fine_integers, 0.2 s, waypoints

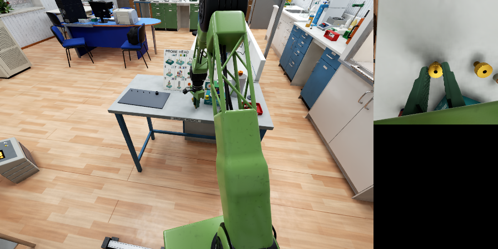R 865 -85 18, 0 0 -100, 97 24 0, 23. Base. Camera 20 176 679, 71 -16 -69, -22 -97 0
86514,-8494,1777,-19335,-24752,11,2328,0,0,0

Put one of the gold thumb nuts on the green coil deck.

86486,-8485,4833,-19434,-24669,10,1706,-12,-3,-8
